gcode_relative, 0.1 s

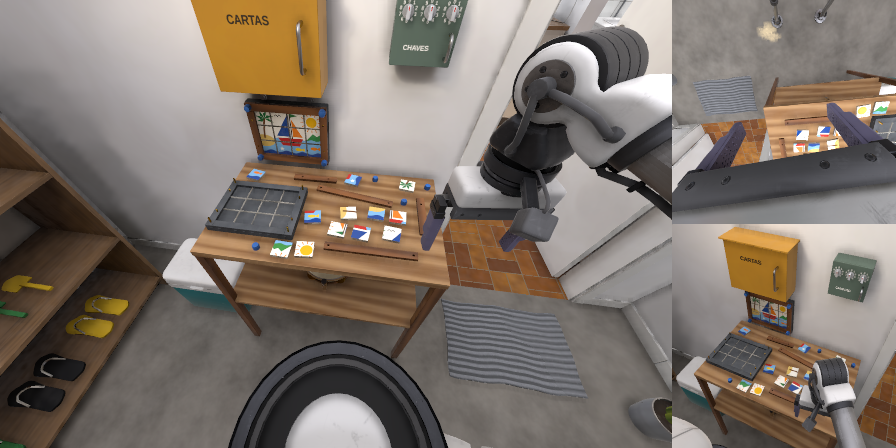R 479 -191 326, 0 0 -100, 0 100 0, 110. Base. Camera 248 1 631, 65 1 -76, 2 -100 0

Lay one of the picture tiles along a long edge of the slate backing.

G91 G1 X0.0 Y-0.1 Z0.0
